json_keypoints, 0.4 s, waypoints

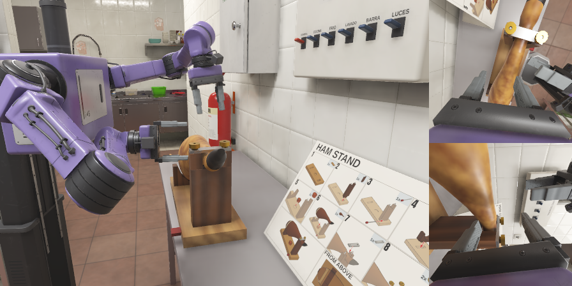R 396 -56 267, 100 2 -1, 0 16 99, 87. L 477 5 353, 14 -10 -99, -95 -28 -10, 60. Base. Camera 460 -861 469, 3 97 -25, 100 -3 -1
{"right": {"points": [275.6, -59.0, 267.6, 395.4, -64.6, 213.7, 395.7, -47.8, 319.9]}, "left": {"points": [460.2, 17.5, 471.3, 438.3, -6.1, 349.0, 515.0, 16.4, 357.3]}, "base": [0.0, 0.0, 0.000]}

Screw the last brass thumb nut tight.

{"right": {"points": [276.1, -59.1, 267.5, 396.0, -64.9, 213.7, 396.2, -48.1, 319.9]}, "left": {"points": [449.5, 43.7, 478.7, 431.8, 15.6, 356.5, 506.0, 45.1, 365.5]}, "base": [-0.1, 0.0, 0.000]}
